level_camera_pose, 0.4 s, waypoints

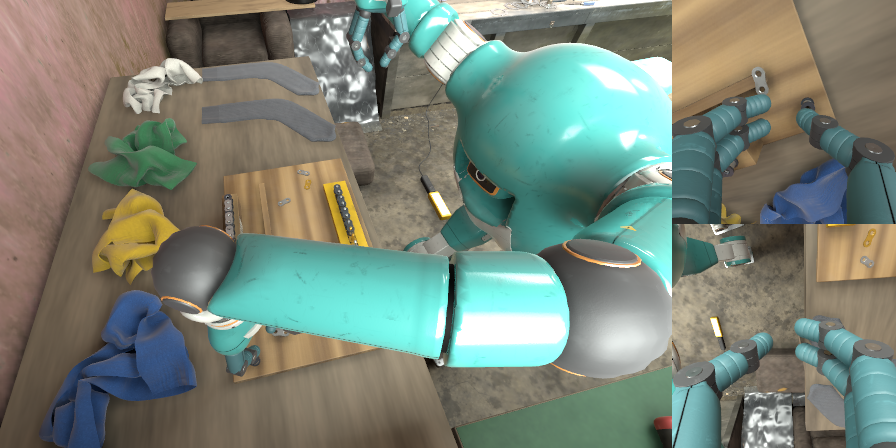R 77 321 641, 0 100 0, -98 0 -21, 18, tips 0 -18 145, 12 17 146, -12 17 147. L -109 488 171, 3 99 10, -25 10 -96, 21, tips 0 19 146, 12 -19 146, -12 -19 147. Base. Camera 550, 0 79 61, 100 -1 0
R519580410500600500402500479018t500500500i500500500m500500500 L473622293503599510475510404021t500500500i500500500m500500500 B500500500

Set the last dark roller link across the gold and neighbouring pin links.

Rt500499500 L468624288501600503487503401021
